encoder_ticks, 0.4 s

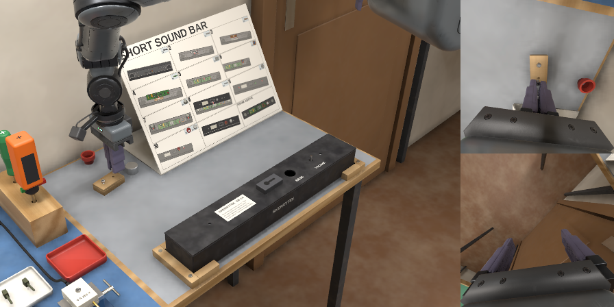R joints 31 1 15 79 -19 -111 25, 581 -330 237, 0 0 -100, 36 93 0, 94. L joints 64 56 -108 69 -48 0 31, 442 481 47, 1 0 -100, 96 27 0, 8. Torso joints 744. Base. Camera -614 724 835, 73 -37 -58, -45 -89 0
2401,2064,2220,2951,1837,788,2329,94,2777,2681,818,2830,1506,2046,2401,8,744,0,0,2048

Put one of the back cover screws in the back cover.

2400,2064,2220,2951,1837,788,2329,94,2810,2744,781,3028,1506,1953,2235,0,744,0,0,2048
